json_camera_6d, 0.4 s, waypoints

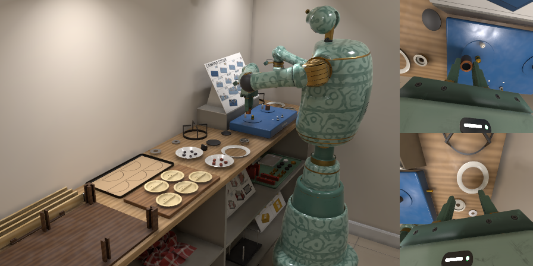R 500 -315 2689, -1 93 36, 33 -34 88, 55. L 270 -137 2286, 0 93 36, 62 -28 73, 27. Base. Camera 1706, 0 -93 -37
{"right": {"position": [0.500, -0.315, 2.689], "rotation": [-0.944, -0.128, 0.303, 0.329, -0.337, 0.882], "gripper": 0.055}, "left": {"position": [0.270, -0.137, 2.286], "rotation": [-0.784, -0.227, 0.578, 0.621, -0.280, 0.732], "gripper": 0.027}, "base": [0.000, 0.000, 0.000]}

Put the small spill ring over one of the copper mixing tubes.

{"right": {"position": [0.509, -0.248, 2.739], "rotation": [-0.950, -0.120, 0.290, 0.314, -0.349, 0.883], "gripper": 0.055}, "left": {"position": [0.298, -0.139, 2.312], "rotation": [-0.835, -0.207, 0.510, 0.550, -0.304, 0.778], "gripper": 0.018}, "base": [0.000, 0.000, 0.000]}
